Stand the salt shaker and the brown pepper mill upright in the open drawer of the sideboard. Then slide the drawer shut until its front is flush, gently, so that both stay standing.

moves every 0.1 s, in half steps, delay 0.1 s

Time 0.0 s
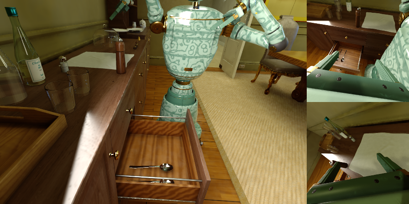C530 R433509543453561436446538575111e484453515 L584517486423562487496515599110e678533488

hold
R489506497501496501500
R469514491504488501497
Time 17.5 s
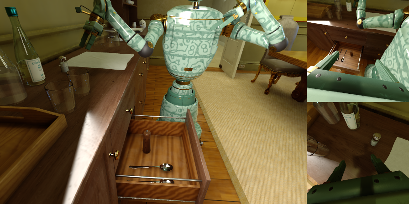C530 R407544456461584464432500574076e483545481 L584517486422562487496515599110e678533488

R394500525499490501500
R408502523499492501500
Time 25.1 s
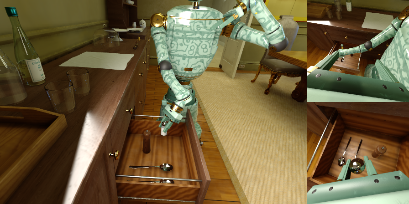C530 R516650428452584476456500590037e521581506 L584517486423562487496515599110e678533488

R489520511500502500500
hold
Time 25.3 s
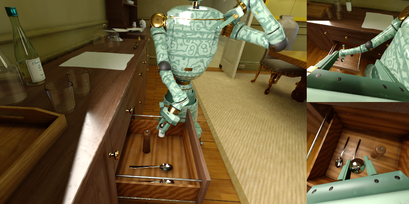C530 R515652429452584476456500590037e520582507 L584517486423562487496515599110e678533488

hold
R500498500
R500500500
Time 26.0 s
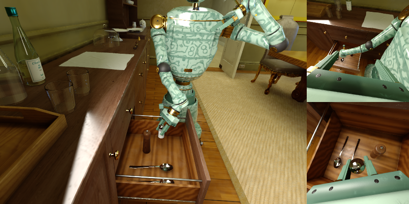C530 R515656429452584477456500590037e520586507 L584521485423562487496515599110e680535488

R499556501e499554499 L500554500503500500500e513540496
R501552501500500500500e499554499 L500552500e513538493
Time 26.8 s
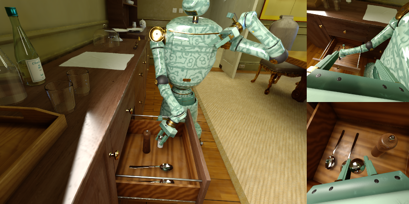C530 R515677429452584477456499590037e519609508 L584542481423563490497511599110e683552484

R500538500e497554503 L499554484506500500500e499554484
R501536501e497554503 L499552484507500499500e499552482
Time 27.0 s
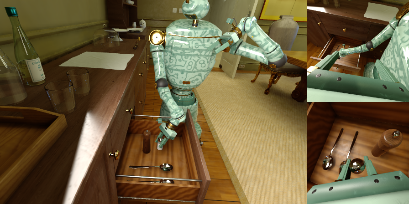C530 R515681429452584477456499590037e518615508 L584548479423563492497509600110e683558483

R500536500e496552501 L499552484507500499500e499552482
R500538500e497552500 L499554482507500499500e499554484
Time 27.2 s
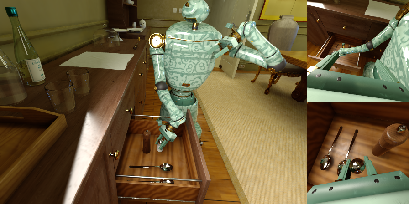C530 R515685429452584477456499590037e518620508 L584554478423563494497506600110e683563481

R500538500e497550500 L499554482506500500500e499554484
R500532500e497552503 L500550486506500500500e500552483
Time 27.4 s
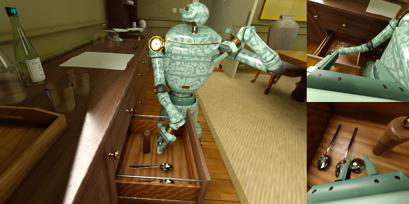C530 R515689429452584477456499590037e517625508 L584560475423564495497504600110e683569479

R499522499e496552504 L500536492e496544476
Re497534503 L500518494503500500500e496524482
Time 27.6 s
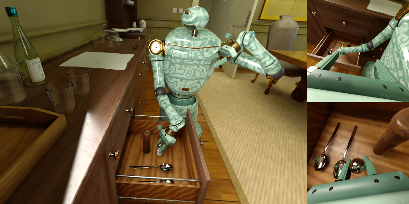C530 R515692429452585477456499590037e517631509 L584565474423564496497502600110e683574477

R499500499499500501500
hold
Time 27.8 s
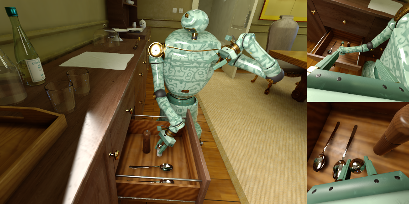C530 R515692429451584476456500590037e517633509 L584564474423564497497501600110e682575476

L500502503
hold
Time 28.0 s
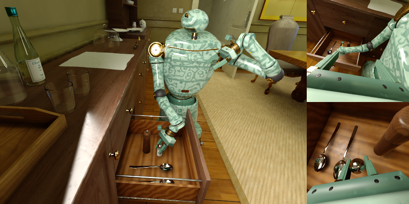C530 R515692429451584476456500590037e517633509 L584565474423564497497501600110e683575476

hold
R501512501
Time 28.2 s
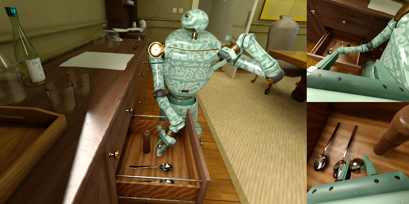C530 R515692429451584476456500590037e517633509 L584565474423564497497501600110e683575476

R503532500
R501542499500500497500
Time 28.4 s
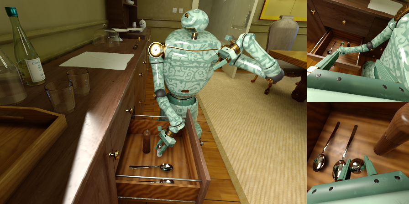C530 R515696429451584477456499590037e517632508 L584565474423564497497501600110e683575476

R501540499
R501532501
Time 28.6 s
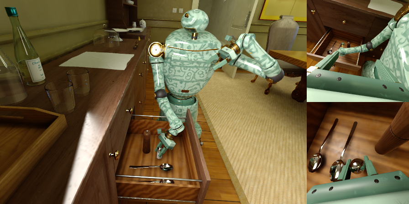C530 R515700429452585477456500590037e518632507 L584565474423564497497501600110e683575476

R501526501
R501516501
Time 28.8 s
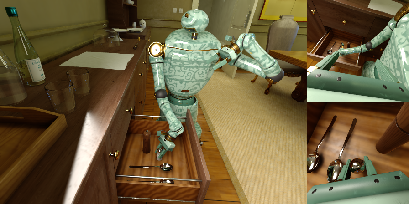C530 R515702429451584477456499590037e518631506 L584565474423563497497501600110e683575476

R500514503
R500514503
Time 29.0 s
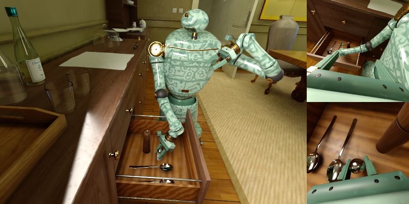C530 R515702429451584477456500590037e519631505 L584565474423564497497501600110e683575476

hold
R500514503499500499533
hold
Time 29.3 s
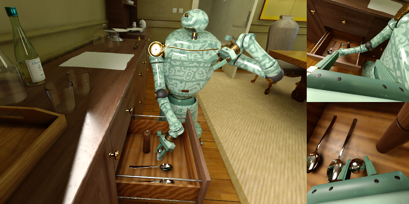C530 R515702429451584477456500590037e519631506 L584565474423564497497501600110e683575476

hold
hold
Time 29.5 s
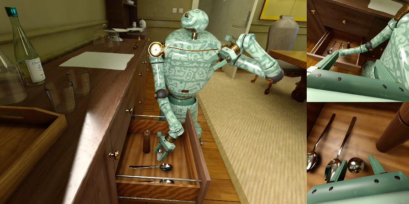C530 R515704429452584477456500590070e519631505 L584565474423564497497501600110e683575476

R499498501
R499486501
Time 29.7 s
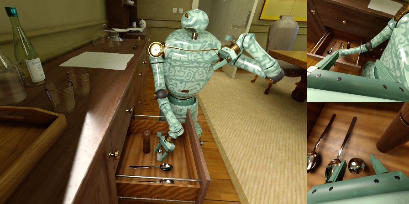C530 R515703429452584476456500590070e519631506 L584565474423564497497501600110e683575476

R499464501
R503440500e490506515
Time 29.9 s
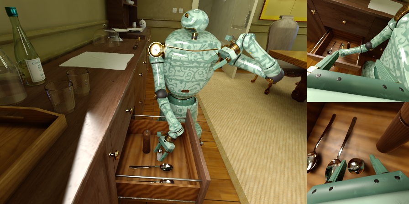C530 R515702429452584476456500590070e518632507 L584565474423564497497501600110e682575476

R507426499500496500500e491506514
R521418496501488499500e497504514
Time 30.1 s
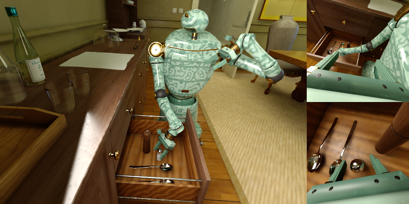C530 R516693428453585475455501589070e517632509 L584565474423564497497501600110e683575476

R537414495503478500500e503502511
R552410491503470500500e508500506
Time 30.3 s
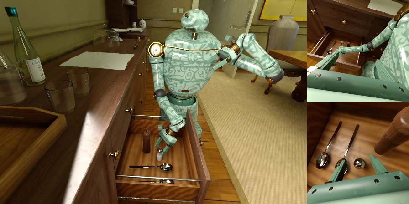C530 R519684428455585472448501586070e517633510 L584565474423564497497501600110e683575476

R560412490500466500500e511498500
R564412488501464499500e514496495
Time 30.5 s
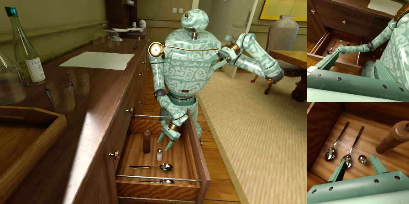C530 R524677427458585469441500581070e518633511 L584565474423564497497501600110e683575476

R564412488501464499500e516494487
R567410488501464499500e517490480
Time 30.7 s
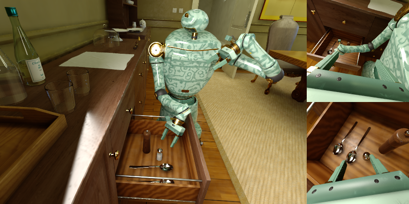C530 R530668426463586464431500572070e520632510 L584565474423564497497501600110e683575476

R567410488503462500500
R568412490503462500500
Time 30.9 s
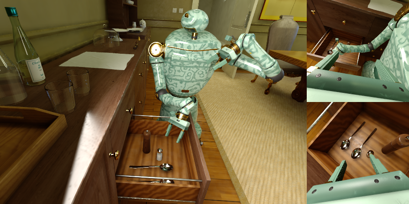C530 R537658424468586459422501562070e522631507 L584565474423564497497501600110e683575476

R568416490501464499487
R576426495501464499500e510480459
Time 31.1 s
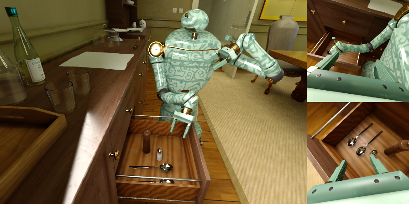C530 R546647423476586456412500548057e525629504 L584565474423564497497501600110e683575476

R589440505501464499479e506478455
R600464514503468500500e516480468
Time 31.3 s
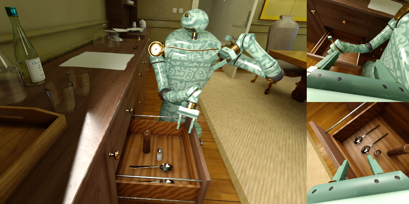C530 R555641423482586453407500536036e525627499 L584565474423564497497501600110e683575476

R606490523503474497477e523482478
R602520524503476497500e514486486
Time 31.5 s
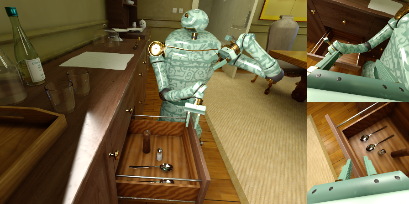C530 R563639425486587453404500529022e528625497 L584565474423564497497501600110e683575476

R589548520501476499494e510494496
R558572508503480500500e506504509
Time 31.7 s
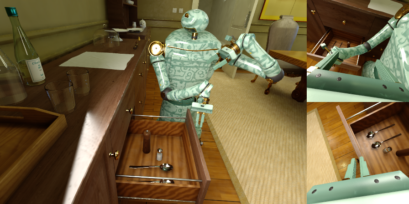C530 R576644427491587452402500519003e529624496 L584565474423564497497501600110e683575476

R526588495504484499495e498514521
R503582489503488497500e494514523
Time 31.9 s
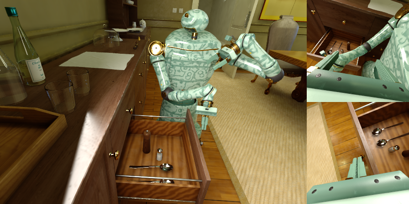C530 R579652427493588453401499513000e530625498 L584565474423564497497501600110e683575476

R494562489500492497500e490512518
R493536493500494497500
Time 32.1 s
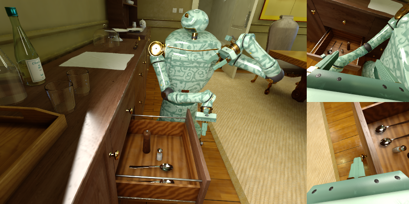C530 R579658426495588454401499510000e529626499 L584565474423564497497501600110e683575476

hold
hold
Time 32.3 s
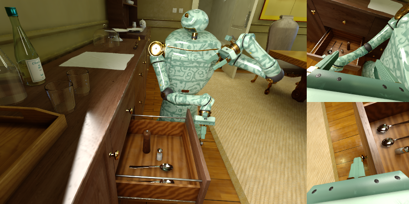C530 R578661425496589454400500508000e528626500 L584565474423564497497501600110e683575476

hold
hold
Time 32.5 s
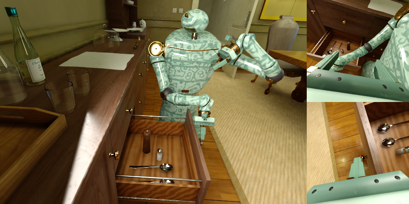C530 R578661425497589454400501508000e528626500 L584565474423564497497501600110e683575476

hold
R500500500
R499500499
hold
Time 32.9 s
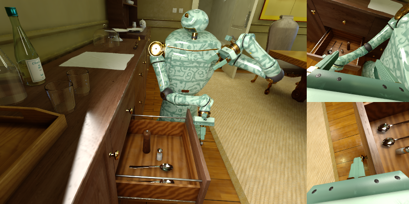C530 R578662425497589454400501508000e528626500 L584565474423564497497501600110e683575476

hold
R499500501
R491498503
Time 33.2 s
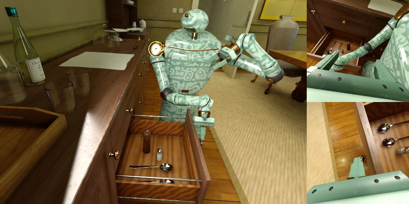C530 R578662425497589454400501508000e528626500 L584565474423564497497501600110e683575476

R482498504499500501500
R476498504
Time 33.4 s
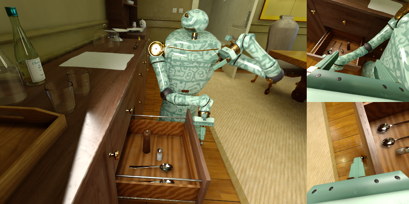C530 R577661425497588454400500508000e527627501 L584565474423564497497501600110e683575476

R473498504499502501500
R469498502496506501500
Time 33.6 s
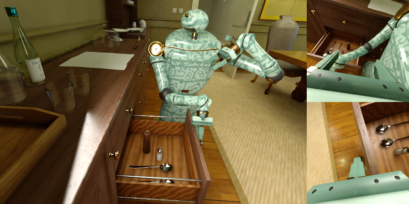C530 R573661426496588453400500509000e525628501 L584565474423564497497501600110e683575476

R465498501493510501500
R453498501490514501500
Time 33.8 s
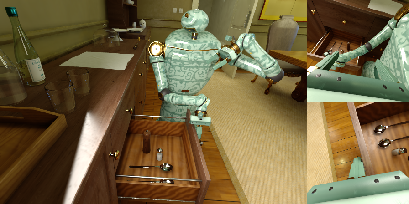C530 R572661426495587452400500510000e524629502 L584565474423563497497501600110e683575476

R442498501487518501500
R435498502486522503500e466514519 L494496500
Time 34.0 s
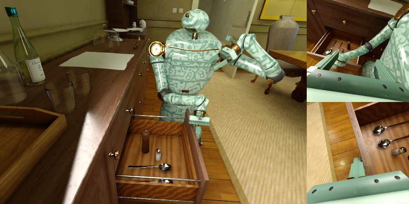C530 R568661425493586449401500514000e521630505 L584565474423563497497501600110e683575476

R435496502484524504500
R436496503484524504500
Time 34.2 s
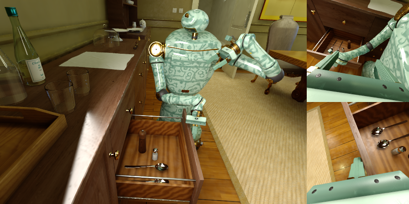C530 R560661425486582444403500524000e518631506 L584565473423563497497501600110e682575476

R441496502487522504500 L500500506
R439498503487522504500
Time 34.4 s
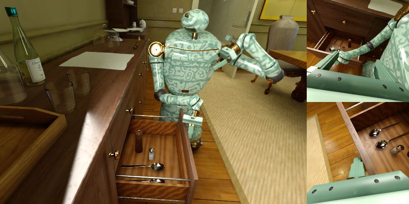C530 R555661425481579442405500531000e516632508 L584565474423563497497501600110e682575476

R436496503486522505500
R433496503484524507500e473506515
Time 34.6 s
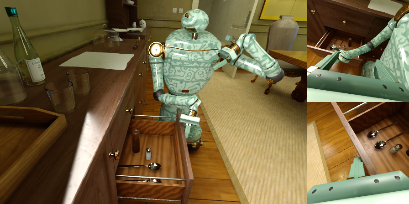C530 R551661425478577440406501535000e514633510 L584565474423563497497501600110e683575476

R432494505486526508500e474506511
R435494505486524508500
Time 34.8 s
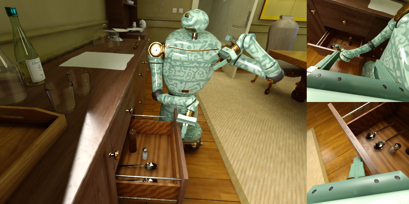C530 R544661425470572438410501544000e511634511 L584565474423563497497501600110e683575476

R433492506487524510500 L499498504
R433492506489526508500
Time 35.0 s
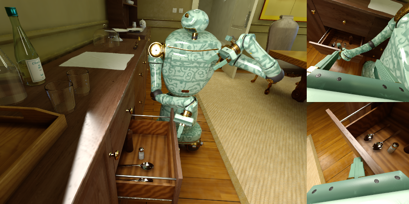C530 R540661425466570437412501548000e509635513 L584565474423563497497501600110e683575476

R432490508489528508500
R435490508490526510500
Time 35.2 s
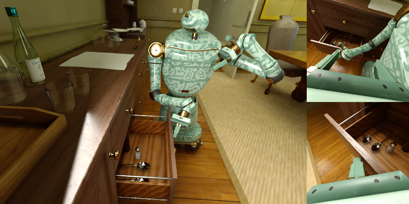C530 R532660426458566438418501557000e508635514 L584565474423563497497501600110e683575476

R433490509490526510500
R433492509490528510500e487500501
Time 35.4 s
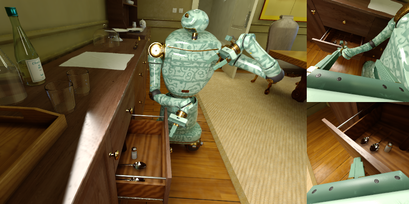C530 R527660426451563439422501563000e507635515 L584565474423563497497501600110e683575476

R432492510491528508500
R432494510493528510500
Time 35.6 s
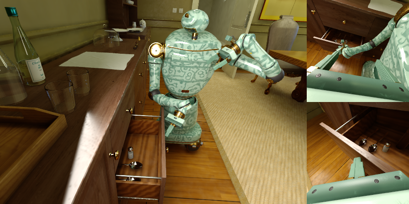C530 R521660426445560442428501569000e506635514 L584565474423563497497501600110e683575476

R432494510494528508500
R433494512494530508500
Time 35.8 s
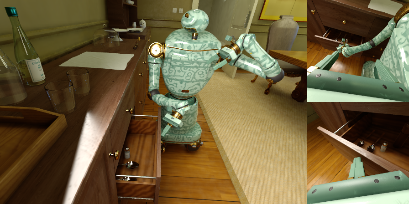C530 R515659427439558445434501575000e505635514 L584565474423563497497501600110e683575476

R433494512496530507500
R433494512496530507500
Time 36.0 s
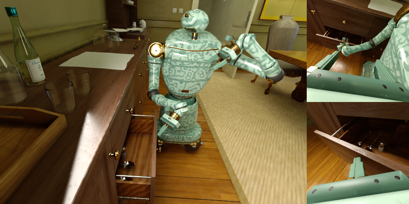C530 R511659427434556449439501579000e505635514 L584565474423563497497501600110e683575476

R433494512497530506500e493496490
R433496515498530507500
